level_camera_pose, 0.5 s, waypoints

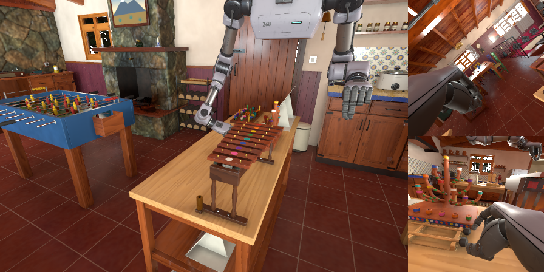R 164 512 1256, 49 81 31, 77 -25 -58, 17, tips 15 24 124, 22 69 125, 5 43 74, -11 40 66, -27 38 60. L 461 205 672, -21 87 -46, 49 50 72, 0, tips 15 -42 124, 21 -52 126, 5 -50 125, -12 -41 60, -27 -39 55. Base. Camera 574, 0 38 92, 100 1 0
R541628564549581531577475442017t500500500i500500500m500500500r500500500l500500500 L615551418479587454549550572000t500500500i500500500m500500500r500500500l500500500 B500500500

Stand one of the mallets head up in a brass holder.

R547637568549581531577475442017 Lt501495498i500503499m500501500
